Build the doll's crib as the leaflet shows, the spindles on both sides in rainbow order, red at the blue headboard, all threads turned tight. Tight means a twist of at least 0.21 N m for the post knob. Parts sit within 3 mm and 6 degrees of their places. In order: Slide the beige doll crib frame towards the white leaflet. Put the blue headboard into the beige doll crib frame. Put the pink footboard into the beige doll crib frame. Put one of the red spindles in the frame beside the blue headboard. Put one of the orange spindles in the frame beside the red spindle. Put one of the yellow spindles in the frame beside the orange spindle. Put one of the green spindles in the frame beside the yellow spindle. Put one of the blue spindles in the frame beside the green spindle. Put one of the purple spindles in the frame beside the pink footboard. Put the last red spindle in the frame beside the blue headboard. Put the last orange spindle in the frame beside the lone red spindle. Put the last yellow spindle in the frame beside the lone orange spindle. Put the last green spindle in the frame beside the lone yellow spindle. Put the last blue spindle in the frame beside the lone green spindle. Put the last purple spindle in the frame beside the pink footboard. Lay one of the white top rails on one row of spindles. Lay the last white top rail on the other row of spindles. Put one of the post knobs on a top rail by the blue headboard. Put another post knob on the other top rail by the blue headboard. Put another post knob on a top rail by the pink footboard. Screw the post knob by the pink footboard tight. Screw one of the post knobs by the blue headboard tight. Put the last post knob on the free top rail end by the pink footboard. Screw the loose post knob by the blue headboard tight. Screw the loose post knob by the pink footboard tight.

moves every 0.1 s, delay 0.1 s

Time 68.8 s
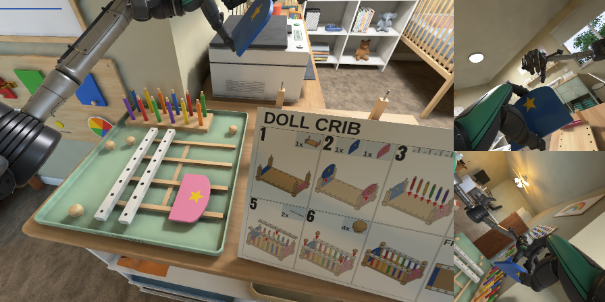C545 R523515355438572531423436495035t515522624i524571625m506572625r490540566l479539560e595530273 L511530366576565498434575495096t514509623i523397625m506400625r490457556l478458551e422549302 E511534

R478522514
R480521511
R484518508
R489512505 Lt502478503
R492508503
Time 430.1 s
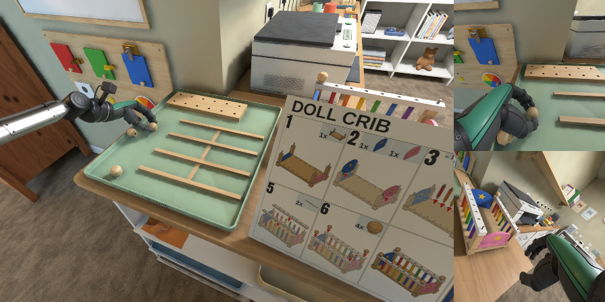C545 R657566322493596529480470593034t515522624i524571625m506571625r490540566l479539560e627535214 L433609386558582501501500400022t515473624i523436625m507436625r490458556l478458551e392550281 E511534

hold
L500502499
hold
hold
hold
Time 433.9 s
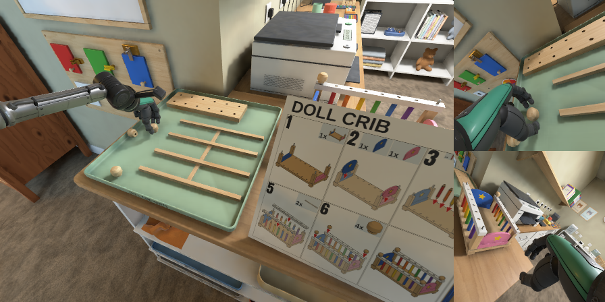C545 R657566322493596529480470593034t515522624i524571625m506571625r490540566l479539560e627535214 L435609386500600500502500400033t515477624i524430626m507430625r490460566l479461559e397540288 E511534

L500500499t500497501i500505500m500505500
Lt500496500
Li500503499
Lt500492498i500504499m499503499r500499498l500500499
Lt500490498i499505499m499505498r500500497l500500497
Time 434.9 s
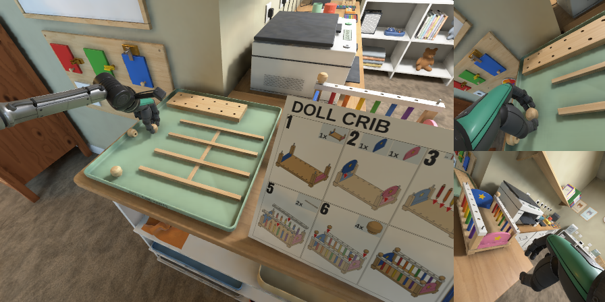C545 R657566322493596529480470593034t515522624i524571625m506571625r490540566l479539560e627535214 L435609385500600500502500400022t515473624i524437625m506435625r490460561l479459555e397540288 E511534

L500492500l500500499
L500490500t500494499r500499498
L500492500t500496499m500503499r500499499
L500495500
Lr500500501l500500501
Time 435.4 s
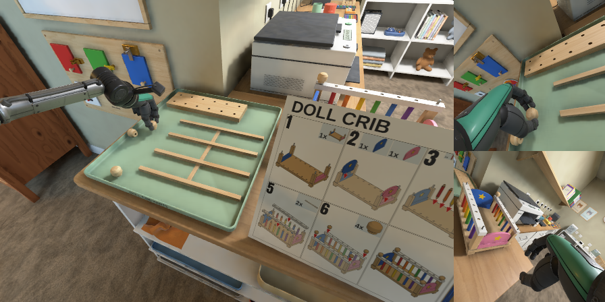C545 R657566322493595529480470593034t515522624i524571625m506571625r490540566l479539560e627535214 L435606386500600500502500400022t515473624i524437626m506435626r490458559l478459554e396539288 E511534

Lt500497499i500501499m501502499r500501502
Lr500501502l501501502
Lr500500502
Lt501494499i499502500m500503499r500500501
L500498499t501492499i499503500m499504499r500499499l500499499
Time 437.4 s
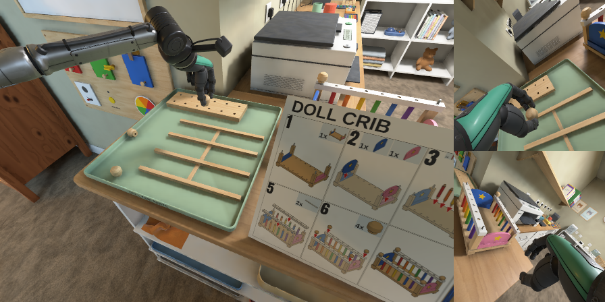C545 R657566322493596529480470593034t515522624i524571625m506571625r490540566l479539560e627535214 L488577375500600500470500405022t515473625i523437626m506435625r490458559l479459554e413528299 E511534

L556489489500510499500r500500501l500500501e532495513
L555488489500509500500t500496499i500501499m500502499r500501501
L555489488500509500500t500497499i500501500r500501502l501501502
L555488488500509500500t500496499
L556488489500510499500t500495499i500502500m500503499e539496506
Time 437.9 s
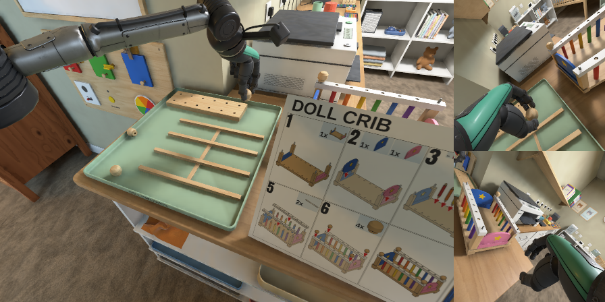C546 R657565322493596529480470593034t515522624i524571625m506571625r490540566l479539560e627535214 L518571369500600499453499412022t515473624i524437626m506435625r490459561l479460556e431526305 E511534

L555488489501510500500t500494499r500500499l500500499e542494504
L555488489501510500500i499503499e542495501
L554489488501509500500t500494499m500504499r500499498l500499499e543497499
L550491489500508499500t500495499i499502499m500503499e543500498
L540497492500507499500e534500496
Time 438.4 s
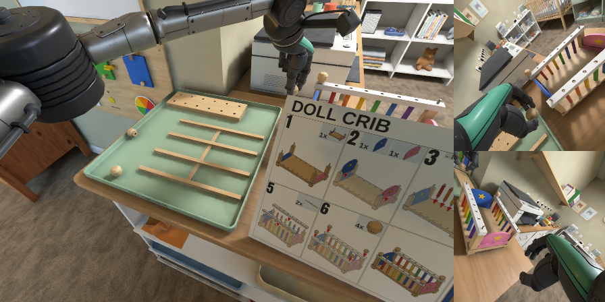C546 R657566322493596529480470593034t515522624i524571625m506571625r490540566l479539560e627535214 L545566364500600499440500420022t515473624i523437625m506435625r490458560l478459554e453524305 E511534

L529506494500505499500e526504497
L515510497501503500500
L505509498
L499506500
hold
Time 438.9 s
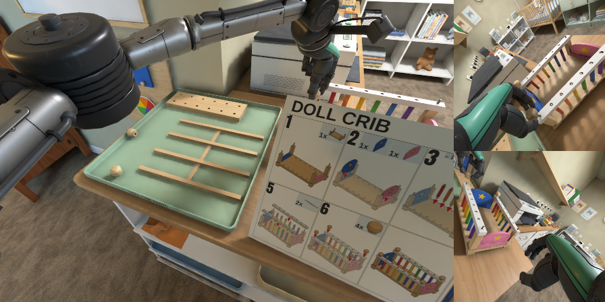C545 R657566322493596529480470593034t515522624i524571625m506571625r490540566l479539560e627535214 L551570363500600500437500423022t515473624i523437625m506435625r490458560l478459554e460526305 E511534

L500501500
hold
hold
hold
L500502501
L501504502
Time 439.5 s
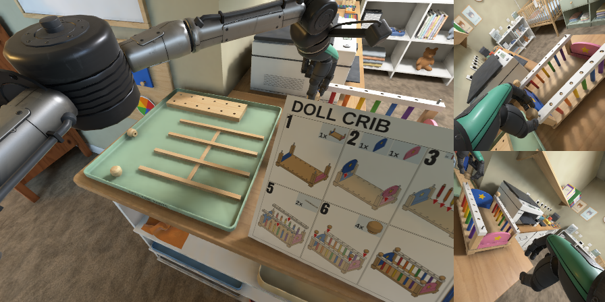C545 R657566322493596529480470593034t515522624i524571625m506571625r490540566l479539560e627535214 L551570363500600500437500423022t515473624i523437625m506435625r490458560l478459554e460526305 E511534

L501506501
L501505500
L500503500
hold
hold
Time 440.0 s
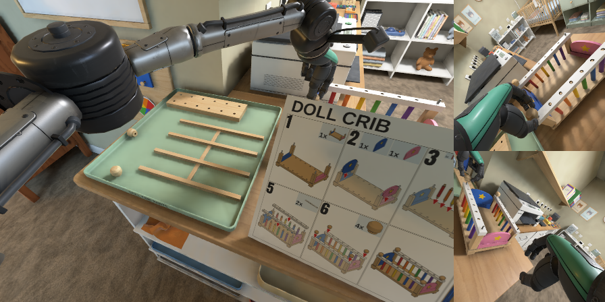C545 R657566322493596529480470593034t515522624i524571625m506571625r490540566l479539560e627535214 L551573363500600500437500423022t515473624i523437625m506435625r490458560l478459554e461527305 E511534

hold
L500501500
L500502500
L500503500
L500503500
L500503500
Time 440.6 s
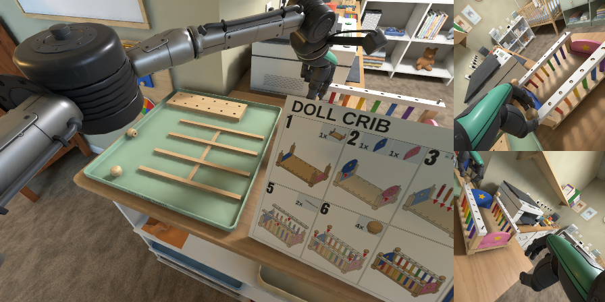C545 R657566322493596529480470593034t515522624i524571625m506571625r490540566l479539560e627535214 L551574364500600500437500423022t515473624i523437625m506435625r490458560l478459554e461528305 E511534

L500503500
hold
hold
L500500499
hold
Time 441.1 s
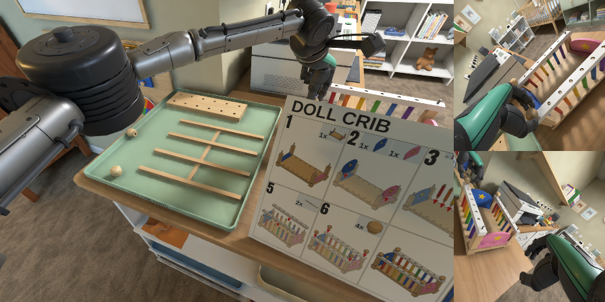C545 R657566322493596529480470593034t515522624i524571625m506571625r490540566l479539560e627535214 L552575363500600500437500423022t515473624i523437625m506435625r490458560l478459554e461528305 E511534

L499500500
L499500500
hold
hold
hold
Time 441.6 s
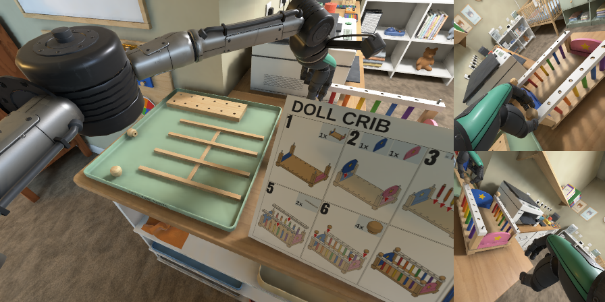C545 R657566322493596529480470593034t515522624i524571625m506571625r490540566l479539560e627535214 L551575363500600500437500423022t515473624i523437625m506435625r490458560l478459554e461529305 E511534

hold
L499499500
hold
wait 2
L500501500
L500502500
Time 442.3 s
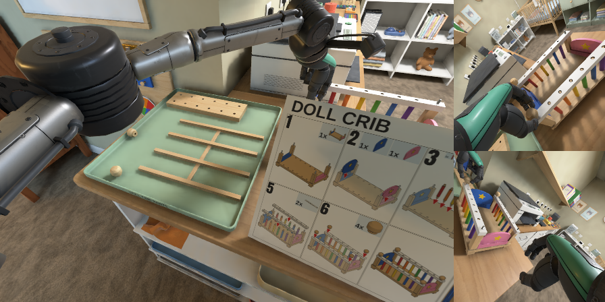C545 R657566322493596529480470593034t515522624i524571625m506571625r490540566l479539560e627535214 L551575364500600500437500423022t515473624i523437625m506435625r490458560l478459554e461529305 E511534

L500503499
L500502499
L499502500
Lt499495499i500504499m500505498l501500499
hold
Lt499494499r500500499
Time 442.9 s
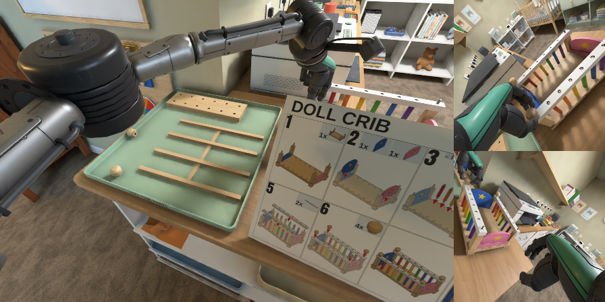C545 R657566322493595529480470593034t515522624i524571625m506571625r490540566l479539560e627535214 L551576364500600500437500423021t515472624i524437625m506435625r490458559l479459553e461529305 E511534

Li499504499m500506498l500500499
Lt500493498r500499498l500499499
Ll500499499
Lt500497499i500502499m500503499
Lt500500501i501500500m500501500r500501501l500501501
Lt500501500i500499500m500499500l500501501
Lt500502500i500498500m500498500
Lt500502500i499498500m500498500
Lt500503500i500497500m500497500
Lt500505500i500492500m500494500r500500502l500500502
Li500494500m500496500r500500503l500500503
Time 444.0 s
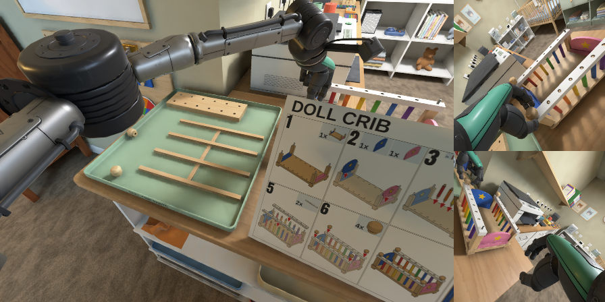C545 R657566322493596529480470593034t515522624i524571625m506571625r490540566l479539560e627535214 L551576364500600500437500423031t515477624i524431625m506430625r490459559l478460554e460529305 E511534

Lr500500504
Li500499500
Lr500500502l500500502
Lr500500502
hold
Ll501500501
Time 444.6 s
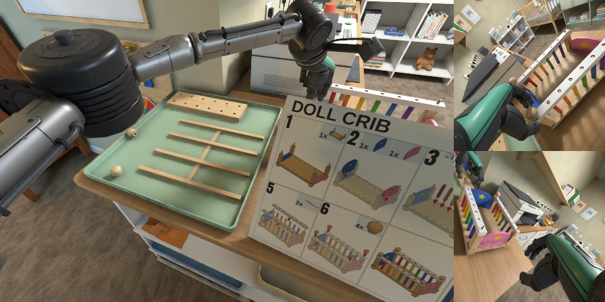C545 R657566322493596529480470593034t515522624i524571625m506571625r490540566l479539560e627535214 L551576364500600500437500423037t515479624i524427625m506428626r490459565l478460558e460529305 E511534

Lr500501501
Ll501501501
L500495499r500501501
L500488499
L493478501
L480471502500499500500l500500501
L464473504
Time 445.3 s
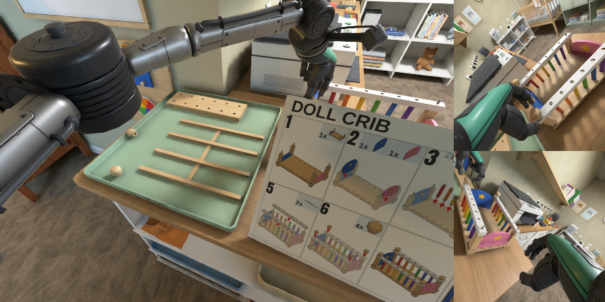C545 R657566322493595529480470593034t515522624i524571625m506571625r490540566l479539560e627535214 L548569364500600500437500422037t515479624i524427625m506428626r490460566l479461559e457526305 E511534

L451485505500499500500e454491503
L444499507e448497501
L441506507499499500500
L441511507499499500500
L442512507499498500500
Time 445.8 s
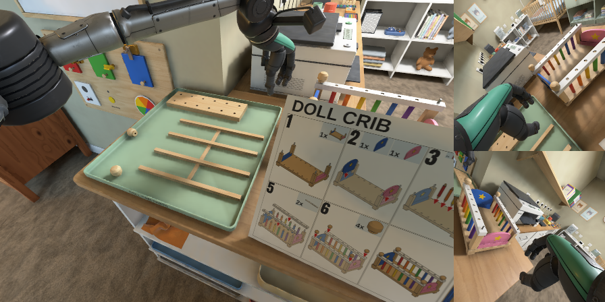C546 R657566322493595529480470593034t515522624i524571625m506571625r490540566l479539560e627535214 L522567367501600500438501421037t515479624i524427625m506428626r490460566l479461560e433526305 E511534

L442512506e456507490
L442512506e458505487
L442512507500499501500
L442513507
L442511507500498500500
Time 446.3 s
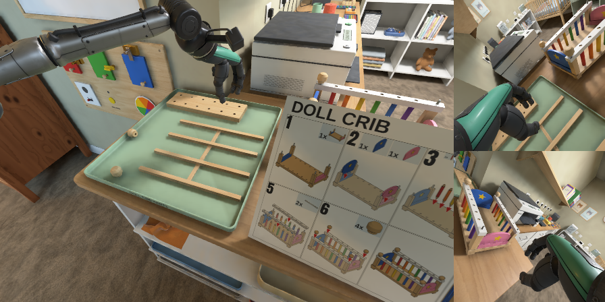C545 R657566322493595529480470593034t515522624i524571625m506571625r490540566l479539560e627535214 L493573370500600501440501420037t515479624i524427625m506428626r490460566l479461560e412530298 E511534

L442511506
L441511506e470505480
L442512506499499501500
L442511507500498501500
L442512506
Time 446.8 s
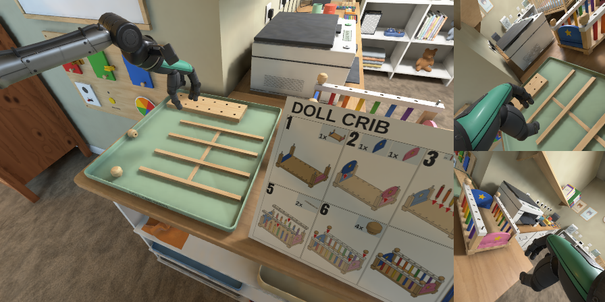C545 R657566323493595529480470593034t515522624i524571625m506571625r490540566l479539560e627535214 L464580373500600500442500419037t515479624i524427625m506428626r490460566l479461560e397534288 E511534

L442512507500499500500
L442512507500499500500
L442512506500498500500
L442512506e488501486
L444514506500498501500
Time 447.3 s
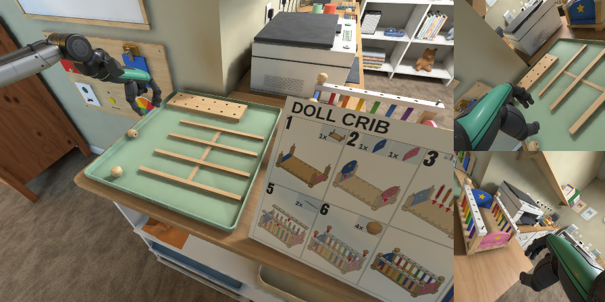C545 R657566323493595529480470593034t515522624i524571625m506571625r490540566l479539560e627535214 L432586377501600500444501417037t515479624i524427625m506428626r490460566l479461560e389537280 E511534

L448519506
L460525504
L477531502
L491528501
L498520500
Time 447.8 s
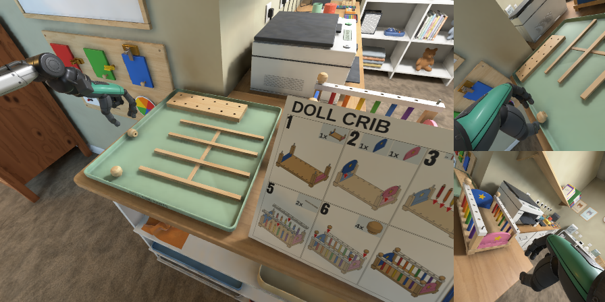C545 R657566322493596529480470593034t515522624i524571625m506571625r490540566l479539560e627535214 L418599378500600500445500417037t515479624i524427625m506428626r490460566l479461560e387540278 E511534

L500511500
hold
hold
L500500500
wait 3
L502504502500499500500
